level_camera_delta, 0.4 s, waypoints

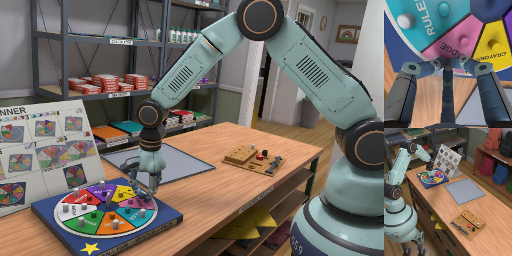R -87 447 822, -1 100 5, -42 -5 91, 8, tips 0 -12 146, 11 6 145, -11 6 146. Base. Camera 502, 3 27 96, 100 -10 0

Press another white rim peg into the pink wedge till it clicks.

R500499500501501501509t500494500i505503501m495503501 B500500500
